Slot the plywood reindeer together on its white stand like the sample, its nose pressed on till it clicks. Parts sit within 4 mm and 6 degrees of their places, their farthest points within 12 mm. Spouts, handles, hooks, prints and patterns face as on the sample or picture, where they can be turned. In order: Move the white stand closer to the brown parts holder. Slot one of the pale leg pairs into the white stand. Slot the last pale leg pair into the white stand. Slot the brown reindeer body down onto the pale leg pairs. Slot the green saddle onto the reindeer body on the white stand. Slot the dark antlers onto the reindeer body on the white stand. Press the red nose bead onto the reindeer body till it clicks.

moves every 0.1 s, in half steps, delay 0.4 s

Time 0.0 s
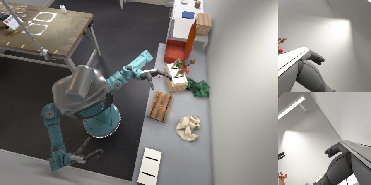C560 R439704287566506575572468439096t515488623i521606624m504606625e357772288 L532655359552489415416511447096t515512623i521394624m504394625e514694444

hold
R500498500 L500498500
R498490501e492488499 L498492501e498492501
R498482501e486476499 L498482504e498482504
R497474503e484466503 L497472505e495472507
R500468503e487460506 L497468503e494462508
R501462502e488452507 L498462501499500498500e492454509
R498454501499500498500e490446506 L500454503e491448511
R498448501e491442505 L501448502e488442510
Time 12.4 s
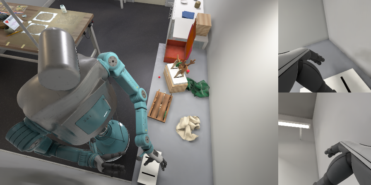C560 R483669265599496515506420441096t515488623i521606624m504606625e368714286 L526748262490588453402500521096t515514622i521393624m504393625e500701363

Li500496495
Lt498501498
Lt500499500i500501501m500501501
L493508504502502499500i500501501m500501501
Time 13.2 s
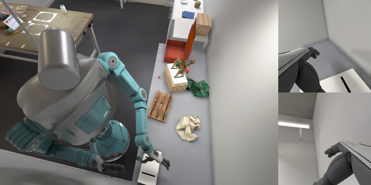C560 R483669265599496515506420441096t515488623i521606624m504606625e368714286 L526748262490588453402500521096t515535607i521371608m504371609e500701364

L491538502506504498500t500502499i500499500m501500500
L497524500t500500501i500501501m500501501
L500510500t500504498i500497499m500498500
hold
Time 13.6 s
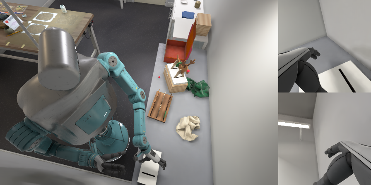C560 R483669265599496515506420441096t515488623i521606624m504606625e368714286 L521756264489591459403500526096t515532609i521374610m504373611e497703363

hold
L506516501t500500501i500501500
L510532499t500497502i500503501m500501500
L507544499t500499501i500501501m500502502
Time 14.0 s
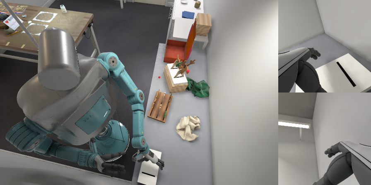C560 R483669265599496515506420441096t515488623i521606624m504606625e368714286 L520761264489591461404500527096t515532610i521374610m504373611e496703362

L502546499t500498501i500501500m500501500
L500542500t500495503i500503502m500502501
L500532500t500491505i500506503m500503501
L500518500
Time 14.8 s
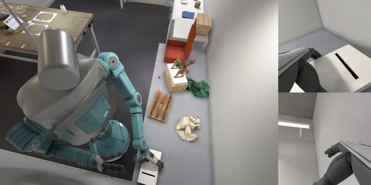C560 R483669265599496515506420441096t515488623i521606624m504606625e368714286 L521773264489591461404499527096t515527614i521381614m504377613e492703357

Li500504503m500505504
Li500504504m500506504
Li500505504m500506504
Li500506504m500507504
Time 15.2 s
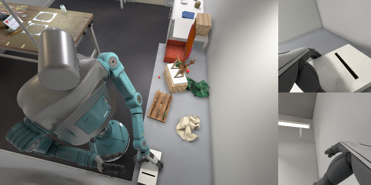C560 R483669265599496515506420441096t515488623i521606624m504606625e368714286 L521773264489591461404500527096t516532611i521379615m504379616e493703357

Li500508505m500508504
Li500503501m499508504
Lm499509503
Lm499508503
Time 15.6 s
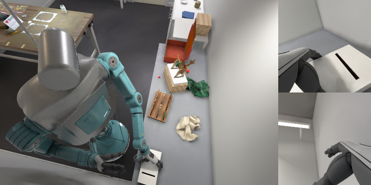C560 R483669265599496515506420441096t515488623i521606624m504606625e368714286 L522773264490591460404501527096t516532611i521385619m505381620e493703358

Lm499508503
hold
Li500502500m499508503
Li500501500
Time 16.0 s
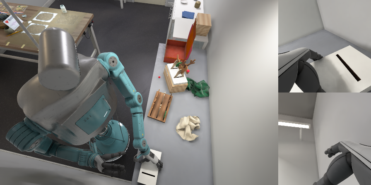C560 R483669265599496515506420441096t515488623i521606624m504606625e368714286 L523772264490591460404502527096t516533610i521385620m505386622e493703358

Lm499509502
hold
hold
Li500500499
Li500500499
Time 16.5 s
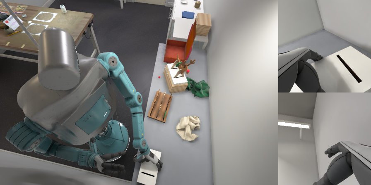C560 R483669265599496515506420441096t515488623i521606624m504606625e368714286 L522772264491591460404502527096t516533610i521387621m505388623e493703358

Li500500499
Lm499504501
Lt499494504i499511504m499505501
hold
hold
Li499508503
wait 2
Lt499500500i499510504m500504501
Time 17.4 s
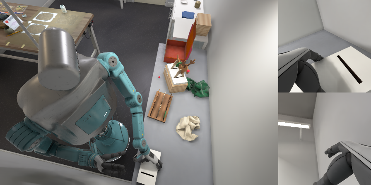C560 R483669265599496515506420441096t515488623i521606624m504606625e368714286 L522772264490591460404502527096t516532611i522390622m505390623e493703358

L497498503
L498474504
L501444510500498503500
L506418523498492501500t500496502i500507502m499502501
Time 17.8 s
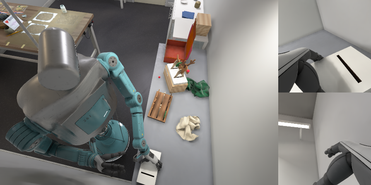C560 R483669265599496515506420441096t515488623i521606624m504606625e368714286 L522772264490591460404502527096t516529613i522389622m505390623e493703358

L513416549498488501500t500494503i500505501m500503501e531498562
L519432573498488501500t499500500i500499500m500498500e531498578
L513466557500492500500t500497502i500502499m500503500e518500556
L505490522500496500500t500496503m500506500
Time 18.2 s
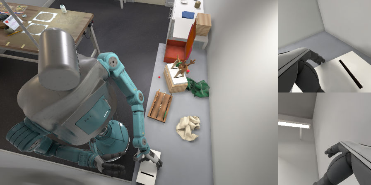C560 R483669265599496515506420441096t515488623i521606624m504606625e368714286 L522761266490591460403500524096t515528614i521399626m504394624e496704364

Lt500496502
L499500498t500499500i500504499m500506500
Lt500502499i500505500m500506500
Li500506500m500506500
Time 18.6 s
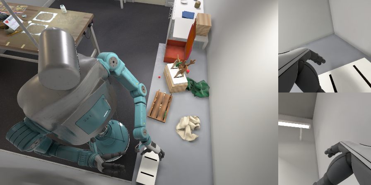C560 R483669266599496515506420441096t515488623i521606624m504606625e368714286 L525752277493591458402500518096t515524616i521403626m504397625e500704375

Lt500502499i500507500m500506500
Li500506500m500505500
Li500506500m500505500
Lt500501499i500506500m500505500
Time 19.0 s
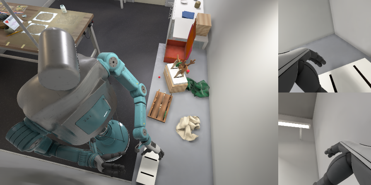C560 R483669265599496515506420441096t515488623i521606624m504606625e368714286 L524752277493591458402500518096t515524616i521408625m504405625e500704375

Lt500502498i500506500m500505500
Lt500505496i500505500m500505500
Lt500505497i500505500m500505500
Li500505500m500505500
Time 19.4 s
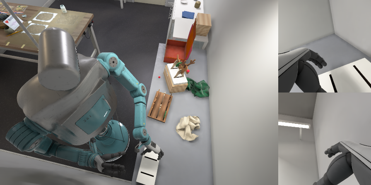C560 R483669265599496515506420441096t515488623i521606624m504606625e368714286 L524752277493591458402500518096t515525616i521416625m504412625e500704375

Lt500502499i500505500m500505500
Li500504500m500505500
Li500504500m500505500
Li500504500m500505500
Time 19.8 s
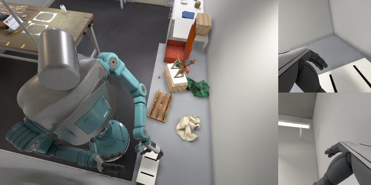C560 R483669265599496515506420441096t515488623i521606624m504606625e368714286 L524752277493591458402500518095t515530612i521423625m505418625e500704375

Li500504500m500504500
Li500504500m500504500
Li500504500m500504500
Li500504500m500504500
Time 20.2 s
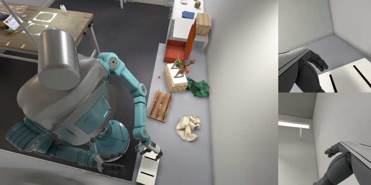C560 R483669265599496515506420441096t515488623i521606624m504606625e368714286 L524752277493591458402500518091t515531612i521428625m505424625e500704375

Li500504500m499504500
Li500504500m499504500
Li500504500m500504500
Li500504500m500504500
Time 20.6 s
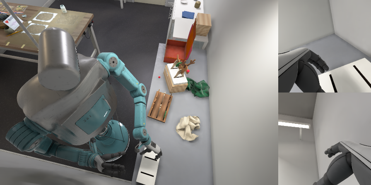C560 R483669265599496515506420441096t515488623i521606624m504606625e368714286 L524752277493591458402500518086t515532612i521433625m505429625e500704375

Li500504500m500504500
Li500504500m500504500
Li500505500m500504500
L499502496t500488508i501482502m500483502
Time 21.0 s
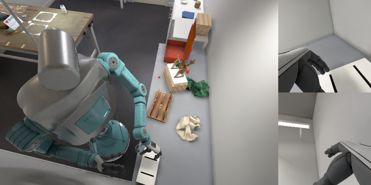C560 R483669265599496515506420441096t515488623i521606624m504606625e368714286 L524752277493591458402500518081t515532612i521438625m504434625e500704375

L498504478499504498500t501477512i500461501m500465501
L494506458497508497500t500484509i500453497m500461500
L481510443499512498500t501499500i500463492m500471496
L471516441503514500500t500510494i500479491m500474490
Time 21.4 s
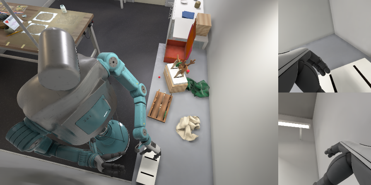C560 R483669265599496515506420441096t515488623i521606624m504606625e368714286 L524752276493591458402500518078t515529613i521439626m504434626e500704374

L478526461504510502500t500516490i500482488m500481489
L490532485504506502500t499514490i500487490m500483489
L497524497i500489491m500489492
Lt500504496i500494496
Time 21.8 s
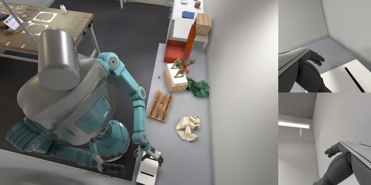C560 R483669265599496515506420441096t515488623i521606624m504606625e368714286 L521755266490591459403501526096t516519620i521389621m504391623e498703365

hold
hold
L500524503t500499501
L500550503t500497502i500503501m500501500e491502492
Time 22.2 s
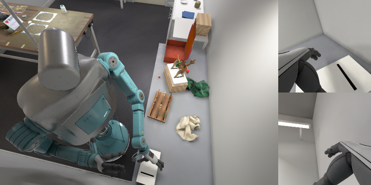C560 R483669265599496515506420441096t515488623i521606624m504606625e368714286 L519759264488591461404500529096t515533610i521374610m504373611e496703362

L500556503t500499502i500502502m500502502
L501546502t500498502i500503502m500501501
L500530500t500494504i500504503m500502501
Lt500501500i500500499m500501501
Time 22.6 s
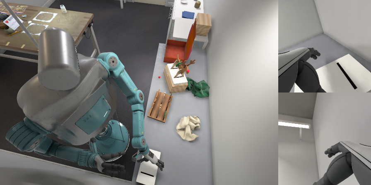C560 R483669265599496515506420441096t515488623i521606624m504606625e368714286 L519765264488591461404500529096t515532610i521374610m504373611e495703361

Li500498499
Lt500501500i500501502m500501502
Lt500496502i500503503m500505504
Li500506504
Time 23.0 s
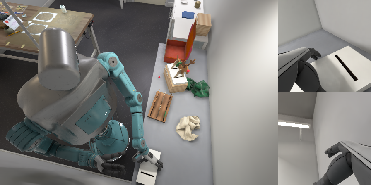C560 R483669265599496515506420441096t515488623i521606624m504606625e368714286 L519771264488591461404500529096t515528613i521378613m504375612e493704359

Lt500496502i500507504m500505504
Li500505504m500505504
Li500504503m500505504
Lt500498501i500504503m500506503
